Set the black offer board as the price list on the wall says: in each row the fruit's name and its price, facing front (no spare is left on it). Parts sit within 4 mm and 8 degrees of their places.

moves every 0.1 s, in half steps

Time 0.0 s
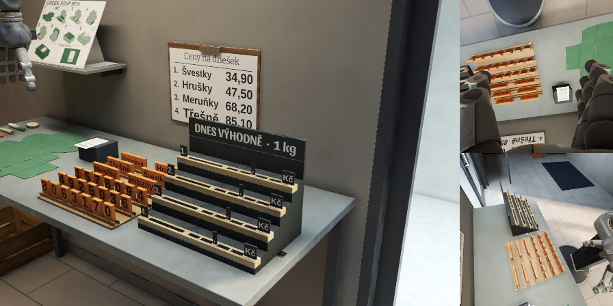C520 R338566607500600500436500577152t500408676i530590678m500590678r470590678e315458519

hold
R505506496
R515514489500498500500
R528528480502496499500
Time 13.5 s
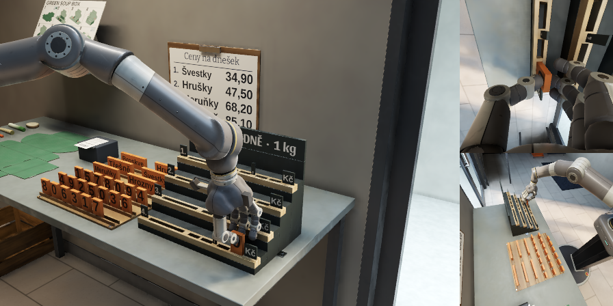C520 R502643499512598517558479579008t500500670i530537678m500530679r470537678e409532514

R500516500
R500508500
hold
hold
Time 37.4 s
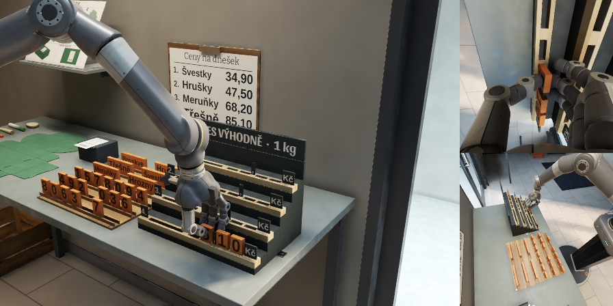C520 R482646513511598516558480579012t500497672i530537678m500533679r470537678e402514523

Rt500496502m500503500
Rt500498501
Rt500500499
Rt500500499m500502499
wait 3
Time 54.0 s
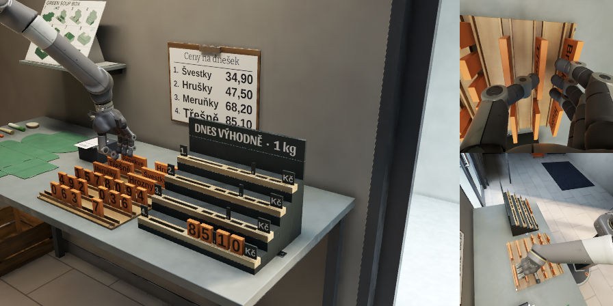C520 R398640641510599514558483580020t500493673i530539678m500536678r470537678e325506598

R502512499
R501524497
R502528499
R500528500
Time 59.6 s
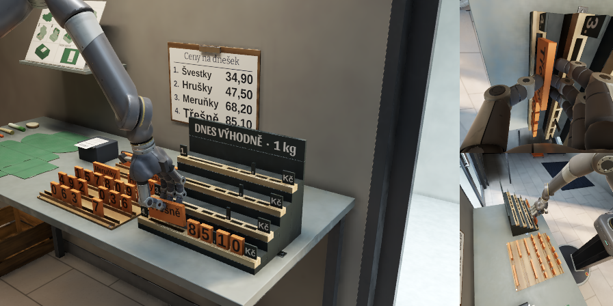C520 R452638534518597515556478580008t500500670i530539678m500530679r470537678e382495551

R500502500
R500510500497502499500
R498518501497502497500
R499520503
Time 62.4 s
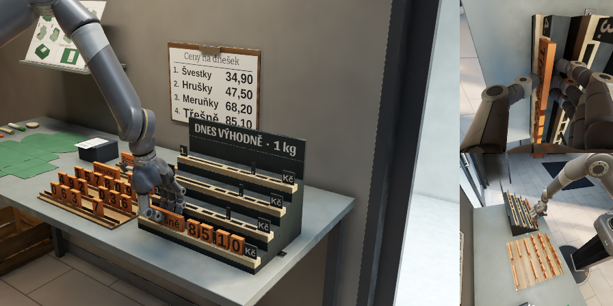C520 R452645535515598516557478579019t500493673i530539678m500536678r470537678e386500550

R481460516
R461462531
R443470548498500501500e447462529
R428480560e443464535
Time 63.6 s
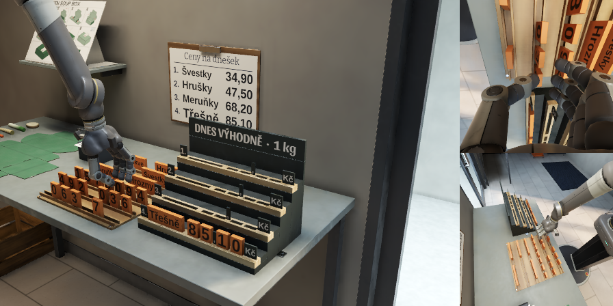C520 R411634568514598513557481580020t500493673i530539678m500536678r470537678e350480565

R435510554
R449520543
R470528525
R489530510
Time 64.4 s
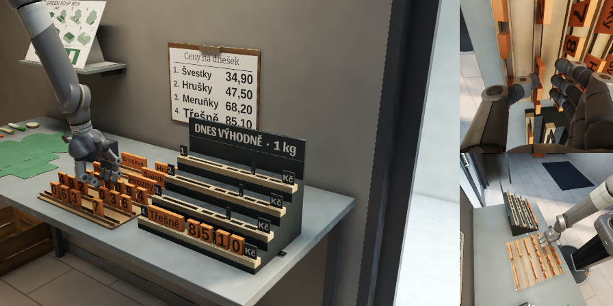C520 R397640580513598512557482580020t500493673i530539678m500536678r470537678e348482569

hold
R500512500
R499524498e516516510
R502528499
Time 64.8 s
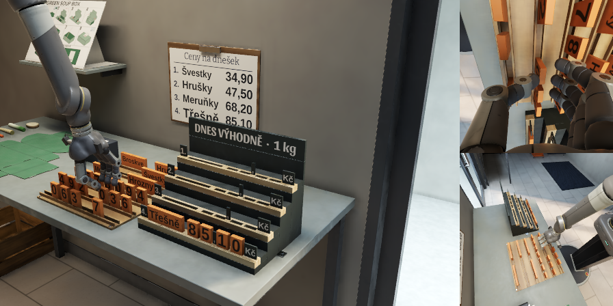C520 R397643580513598512557482580020t500493673i530539678m500536678r470537678e350484571

R501528502
R500524500
R500518500
R500508500
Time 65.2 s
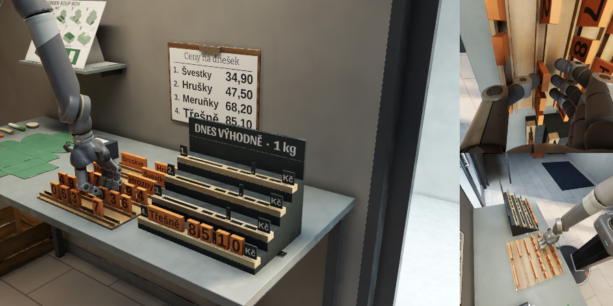C520 R397648580513598512557483580020t500493673i530539678m500536678r470537678e353488573

hold
hold
hold
Rt500506496m500498500
hold
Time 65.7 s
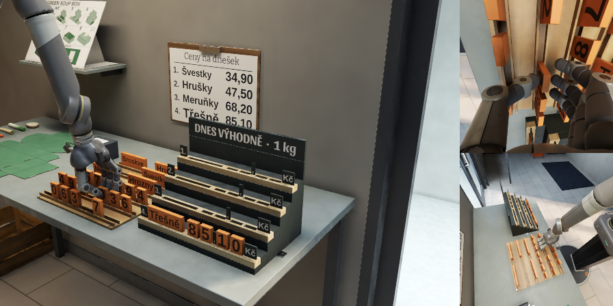C520 R397648580513598512557482580019t500494673i530539678m500536678r470537678e353488573

R500500500t500506496
Rm500498500
Rt500502499m500498500
Rm500498500
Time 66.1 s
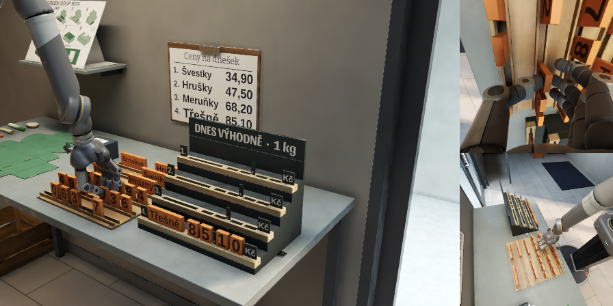C520 R397648580513598512557482580011t500499669i530539678m500533678r470537678e353488573

Rm500498501
Rm500498500
Rm500497500
Rm500496500
Rt500501501
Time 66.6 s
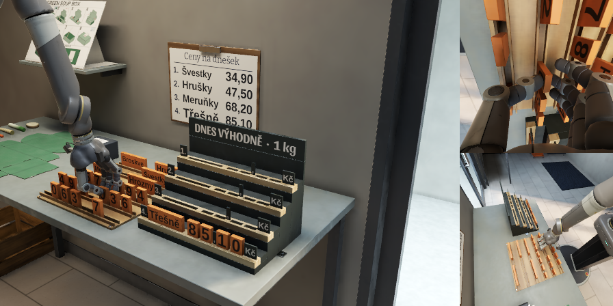C520 R397648580513598512557482580009t500500669i530539678m500531679r470537678e353488573

Rm500496499
R500498500t500502500m500495499
R500484500
R500466500
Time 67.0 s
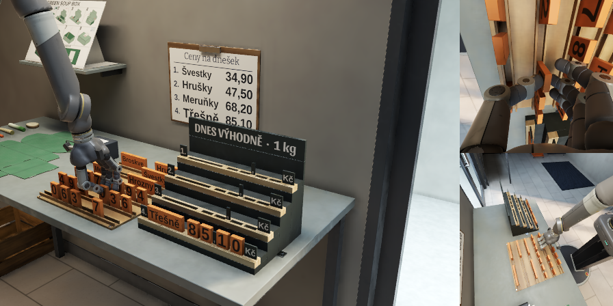C520 R398646580513598512557482580008t500500670i530539678m500531679r470537678e353487572

R499442498e456462481
R503424497e434456482
R514422491e442460479
R529430482e459470477
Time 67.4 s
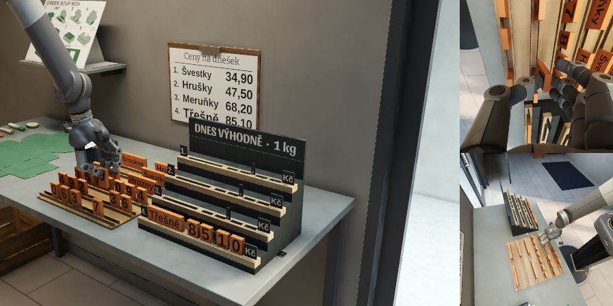C520 R399630579513598513557482580008t500500670i530539678m500531679r470537678e342478567

R552440469e484480479
R568450457e507490481
R579460452500500500500e526498484
R582470449e536506488
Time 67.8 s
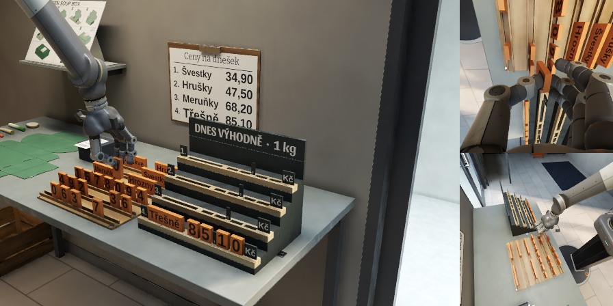C520 R413620571513598513557482580008t500500670i530539678m500531679r470537678e342475562

R584478448e544512491
R584484448501500497500e550516490
R586488447e555520490
R587492449e559524488
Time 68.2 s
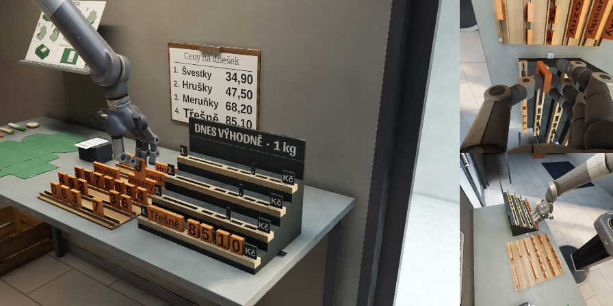C520 R434616558514598513557481580008t500500670i530539678m500531679r470537678e353478560

R587496449e560528487
R586498447502500499500e562532487
R585500445e563534484
R586500447501500497500e561536480
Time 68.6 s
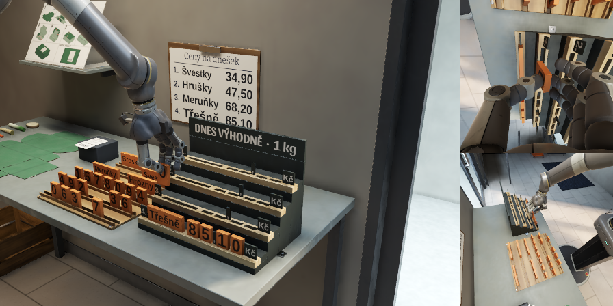C520 R453616546514598514557481580008t500500670i530539678m500531679r470537678e367485557

R587500449e562538476
R586500447501500497500e560540472
R586500447e559542470
R586500447503500497500e559546466
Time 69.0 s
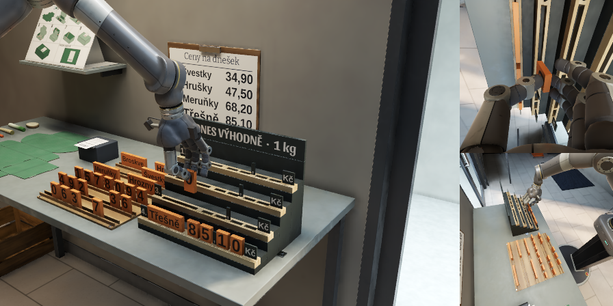C520 R472616534514598514557480580008t500500670i530539678m500531679r470537678e381495551

R586500447
R586500447
R586500447
R586502447
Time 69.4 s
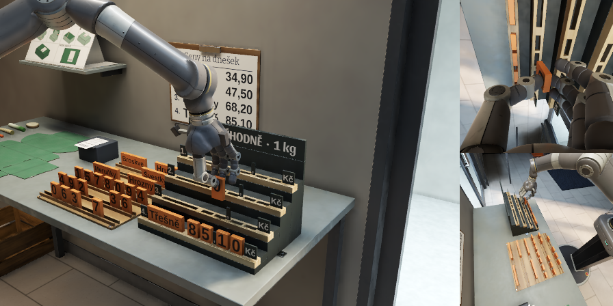C520 R489616524514598515557479580008t500500670i530539678m500531679r470537678e394507542

R584508448
R580516450e551580443
R567530460503500497500e544582449
R548542471
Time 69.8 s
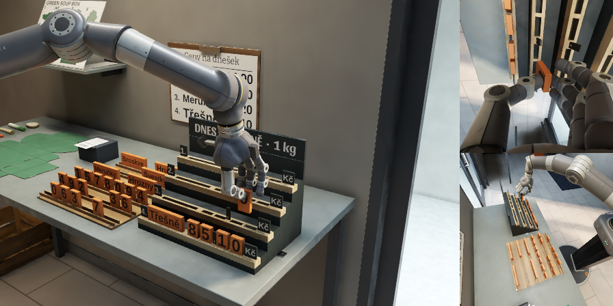C520 R508621512514598516556478580008t500500670i530539678m500531679r470537678e405525529

R526544484
R509536496
R502520504
hold
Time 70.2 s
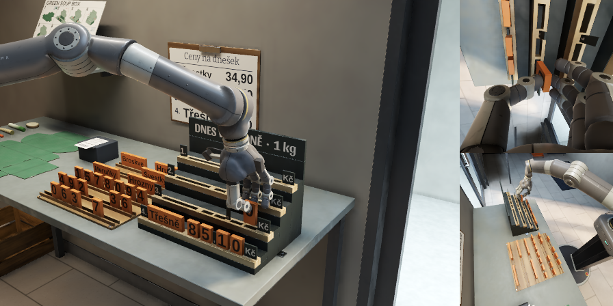C520 R510628511515597516556478580008t500500670i530539678m500531679r470537678e408532526

hold
hold
R502504499498502501500
R502510499
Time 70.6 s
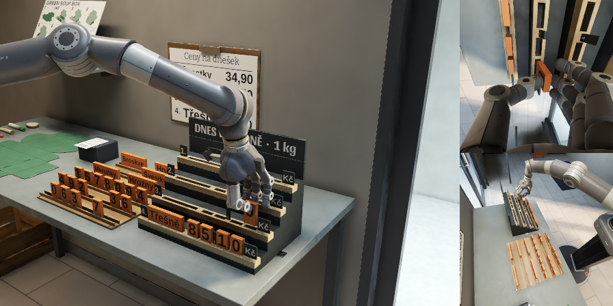C520 R510628511515598515557478579008t500500670i530539678m500531679r470537678e408533526

R502514499498500501500
R502516499
R500518500
R500518500
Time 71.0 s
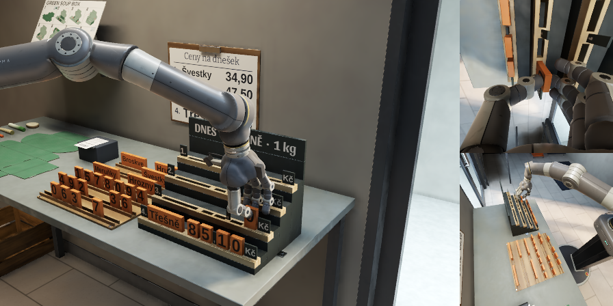C520 R510632511515598515557479580008t500500670i530539678m500531679r470537678e409535526

R499516498
R499514498
R498510501
hold
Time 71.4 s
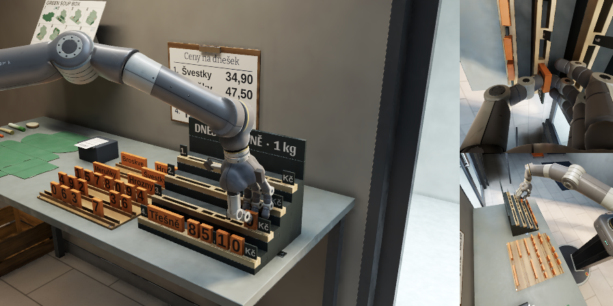C520 R510635511515598515557479579008t500500670i530539678m500531679r470537678e409537525

R500500500
hold
Rt500494503m500503500
Rt500493504
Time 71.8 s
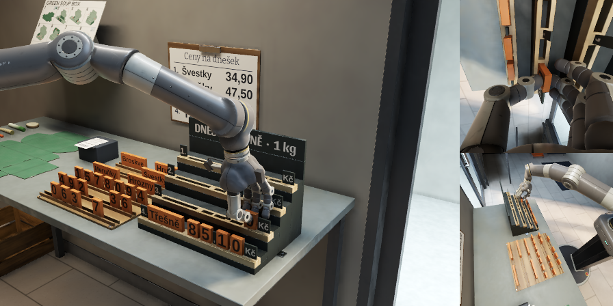C520 R510635511515598515557479579011t500498671i530539678m500532679r470537678e409537525

hold
Rt500495502m500503500
Rt500498500
Rt500500499m500502499
Rm500502499
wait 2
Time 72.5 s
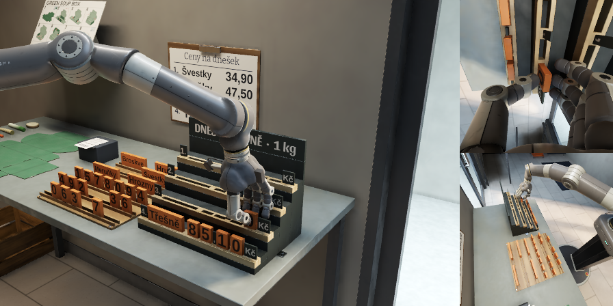C520 R510635511515598515557479579019t500493673i530539678m500536678r470537678e409537525

hold
R498482501
R495466503
R476458515
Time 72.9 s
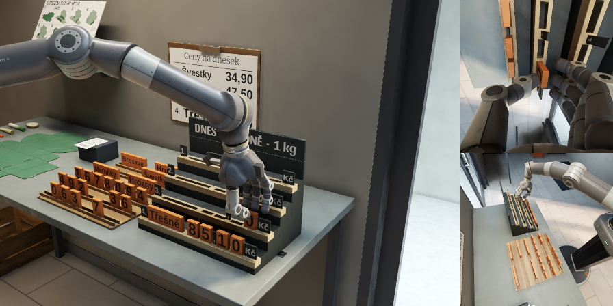C520 R510631511515598515557479579020t500494673i530539678m500536678r470537678e408534526

R454462530
R431474547501500502500e464422561
R415486555e454422568
R410494557499500503500
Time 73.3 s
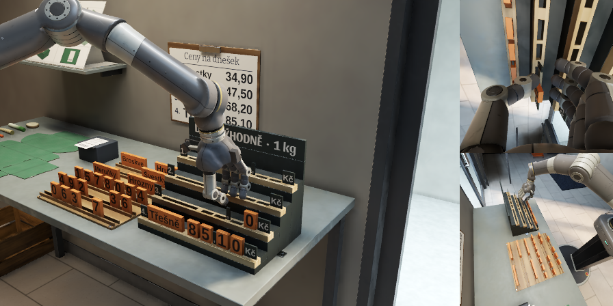C520 R493625522516598516557478579020t500494673i530539678m500536678r470537678e400517538

R410498557
R410500557
R410500557e447446547
R410500557499500503500
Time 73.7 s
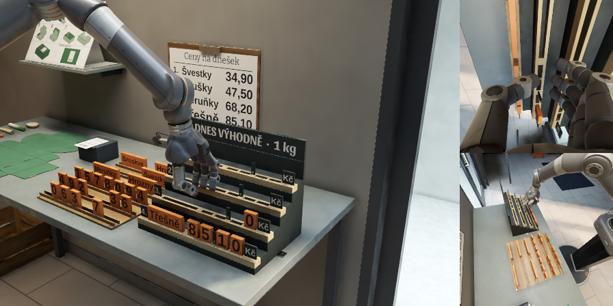C520 R476625533515598515557479579020t500494673i530539678m500536678r470537678e388502549

R410500557
R410500557500500504500
R411498555e444462531
R412498556e442466531
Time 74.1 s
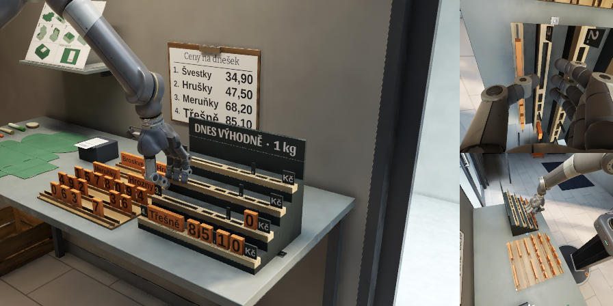C520 R453625547514598515557480579020t500494673i530539678m500536678r470537678e375491556

R411500559499498503500
R410502557
R411502555499500503500
R412502556
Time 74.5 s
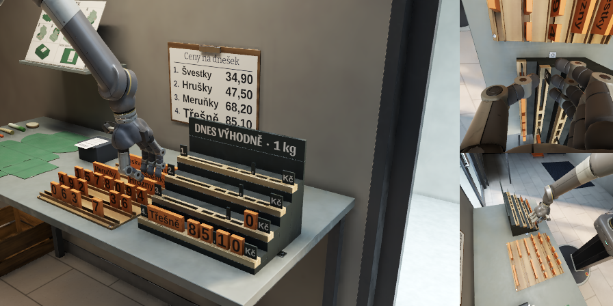C520 R433625559513598515557481580020t500494673i530539678m500536678r470537678e362483560

R411504559500500504500e443478520
R410508557e444482522
R412510556
R411512555
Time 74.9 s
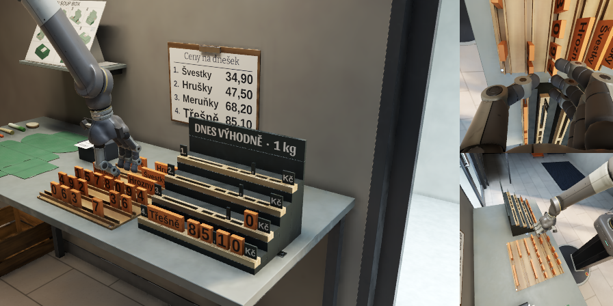C520 R413627572512598515558481580020t500494673i530539678m500536678r470537678e349479564

R412512556499500503500
R412514556
R412514556e450494516
R411516555e449498519
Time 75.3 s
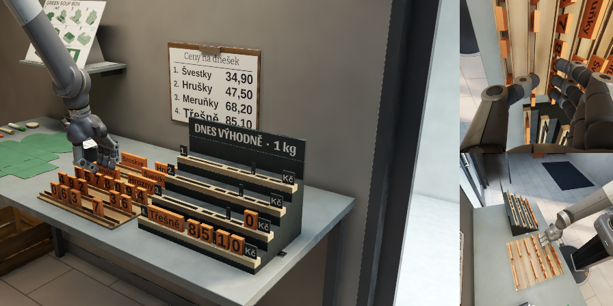C520 R393630585511598514558482580020t500494673i530539678m500536678r470537678e338476567

R411520555e456502518
R422526550501500502500e470506521
R437532540
R463536524
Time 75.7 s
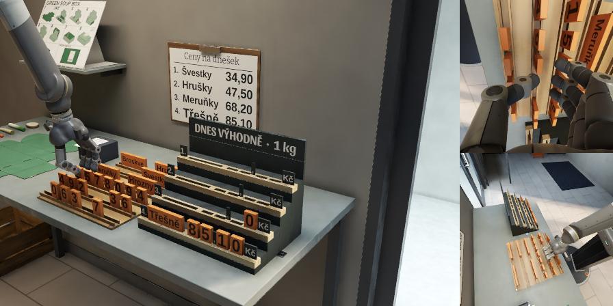C520 R377636595511598514558483580020t500494673i530539678m500536678r470537678e331478572

R485534509
R498520501
hold
hold
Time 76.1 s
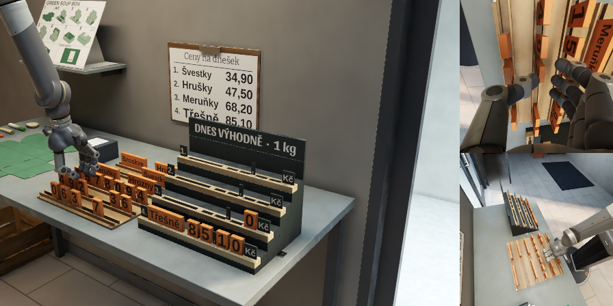C520 R376640595510598514558483580020t500494673i530539678m500536678r470537678e334480574

hold
hold
R503500501
hold
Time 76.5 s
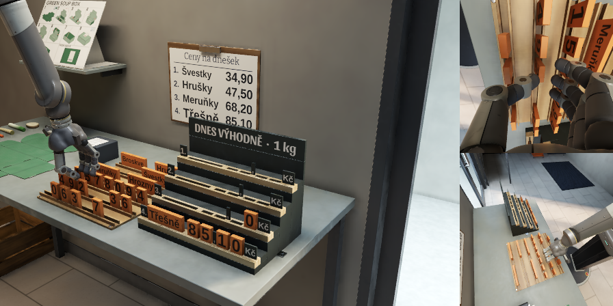C520 R376640595510598514558482580020t500494673i530539678m500536678r470537678e334480574

hold
hold
R500512500
R502524499
R502528499
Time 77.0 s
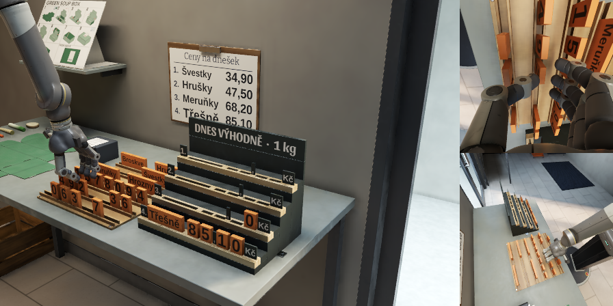C520 R377643595510598514558483580020t500494673i530539678m500536678r470537678e337482575

R500528500
R497524499
R500518500
hold
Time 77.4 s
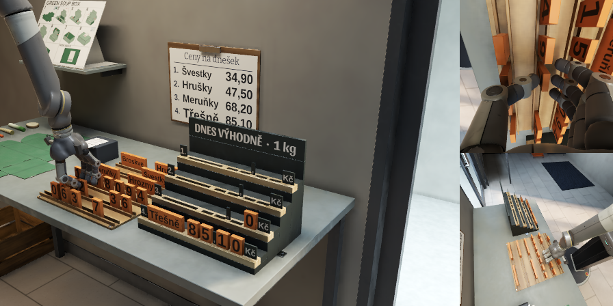C520 R377648595510598514558483580020t500494673i530539678m500536678r470537678e338487580

hold
hold
R500500500
hold
hold
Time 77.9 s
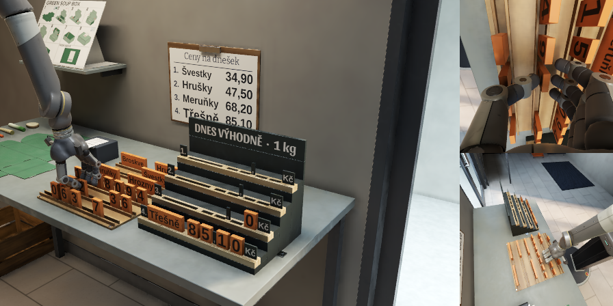C520 R377648595510598514558482580020t500494673i530539678m500536678r470537678e338487580

R497500499
hold
hold
hold
Rt500507496m500498500
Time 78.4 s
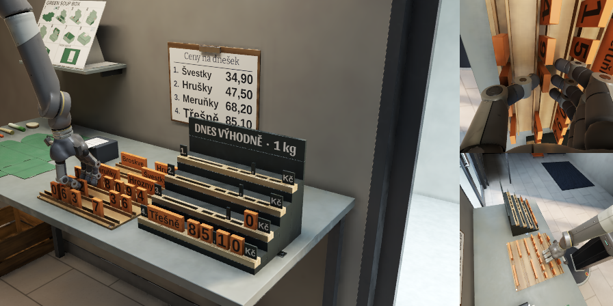C520 R376648595510598514558482580020t500494673i530539678m500536678r470537678e337487580

hold
Rt500506497m500498501
Rm500498501
Rm500498500
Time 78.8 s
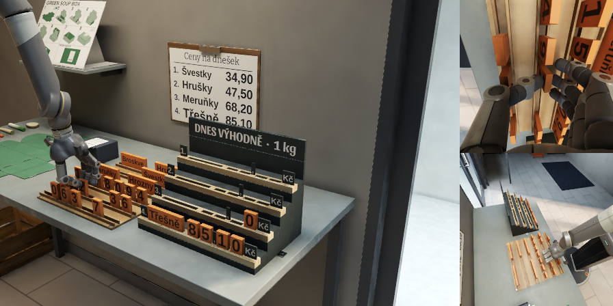C520 R376648595510598514558482580012t500500670i530539678m500535679r470537678e337487580

Rm500497500
Rm500496500
hold
Rm500496500
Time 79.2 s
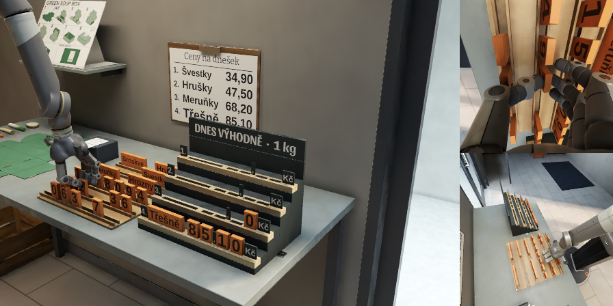C520 R376648595510598514558482580009t500500670i530539678m500532679r470537678e338487580

Rm500495499
hold
hold
R500484500m500495499
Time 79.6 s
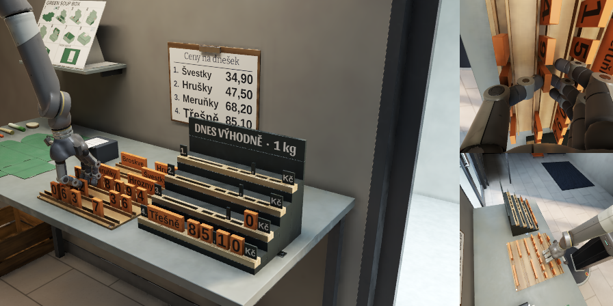C520 R376648595510598514558483580008t500500670i530539678m500531679r470537678e337487580

R500466500
R504448498e480462461
R506440495e458462467
R525446482e478468466
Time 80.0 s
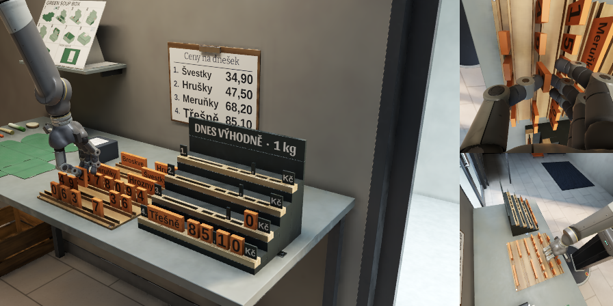C520 R377638595510598515558482580008t500499670i530539678m500530679r470537678e333479572

R551456468500500500500e504478470
R574470455e522490477
R582480449e537500481
R584484448e543504484
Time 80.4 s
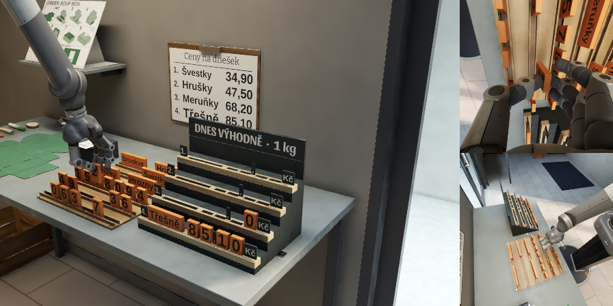C520 R394630584510598515558482580008t500499670i530539678m500530679r470537678e338476566

R584484448e544506486
R586484447501500497500e544508486
R586486447e544510486
R585484445e544512486
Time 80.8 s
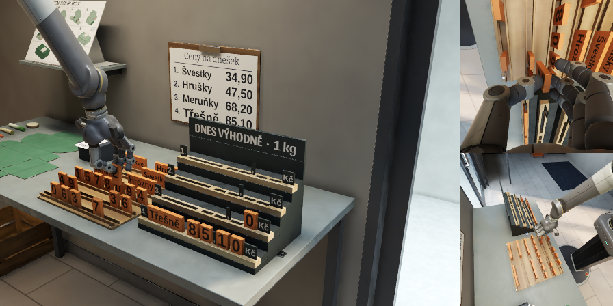C520 R413627572511598515558481580008t500499670i530539678m500530679r470537678e348477563

R586484447e544514486
R586484447e547516487
R583484446502500499500e547518487
R584484448
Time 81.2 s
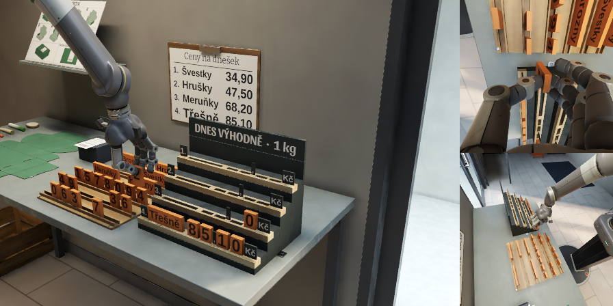C520 R432623561511598516558481579008t500499670i530539678m500530679r470537678e358481560

R584484448501500497500
R586484447
R585484445
R584484448
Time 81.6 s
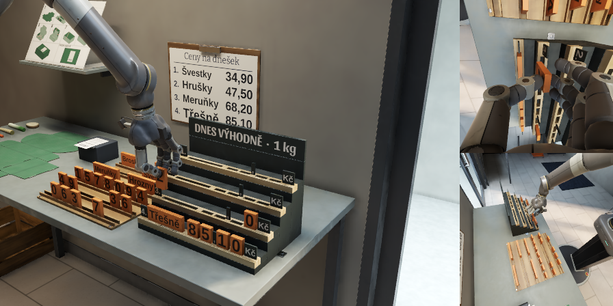C520 R448620550511598516557480579008t500499670i530539678m500530679r470537678e369486555

R584484448501502497500e548532480
R584484448e550534479
R584484448501500497500e552536474
R586484447e554538469
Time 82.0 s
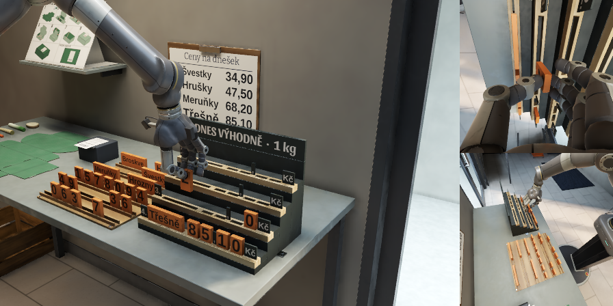C520 R467616539512598517557479579008t500499670i530539678m500530679r470537678e380493550

R585484445502500499500e552542465
R583484446e552546460
R584484448501500497500e551548457
R584486448e550554455
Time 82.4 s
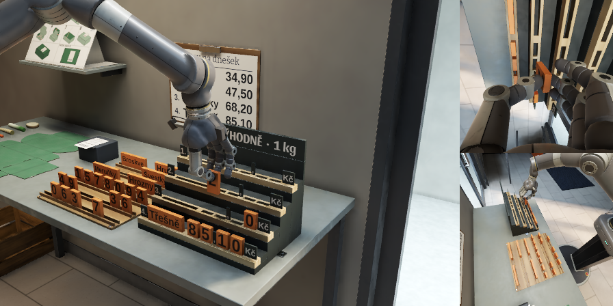C520 R486613527512598517557479579008t500499670i530539678m500530679r470537678e392504542

R580490450
R565506459
R546526472
R525548486
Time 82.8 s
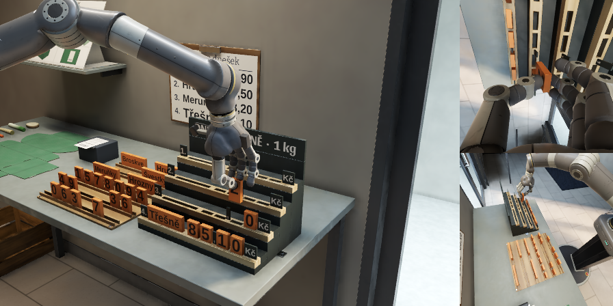C520 R501616517512598518557479579008t500499670i530539678m500530679r470537678e402517532

R507564497
R499558503501500497500
R498542501
R499522498
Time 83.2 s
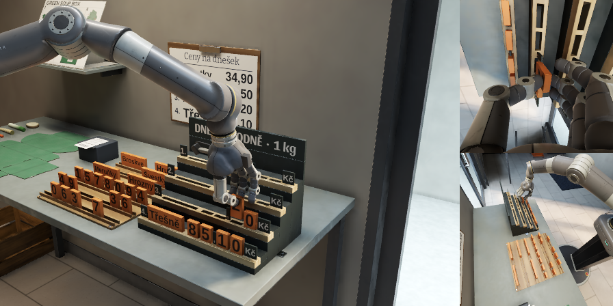C520 R502627517513598518557478579008t500499670i530539678m500530679r470537678e404523531

hold
hold
hold
hold
